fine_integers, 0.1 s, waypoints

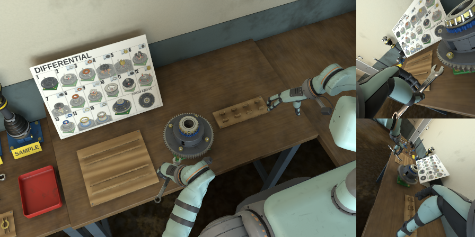R 378 -160 216, 0 0 -100, 58 82 0, 81, tips 13 -8 104, 18 86 105, 4 86 105. L 350 261 94, 8 3 -100, -75 -65 -9, 10, tips 13 -28 104, 18 -50 105, 3 -50 105. Base. Camera -74 382 1180, 49 -18 -85, -37 -93 -1
37813,-15956,21558,9548,29919,49,8060,1305,-763,10408,1786,8607,10529,390,8647,10541,34966,26073,9393,-27974,12740,-944,979,1285,-2799,10437,1769,-5042,10483,305,-5034,10545,0,0,0

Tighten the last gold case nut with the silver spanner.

37885,-15886,21554,9416,29946,12,8009,1311,-733,10468,1876,8528,10542,393,8666,10539,35817,25258,9352,-28060,12604,-879,0,1357,-3536,10204,1743,-4599,10382,319,-4766,10444,-31,-27,0
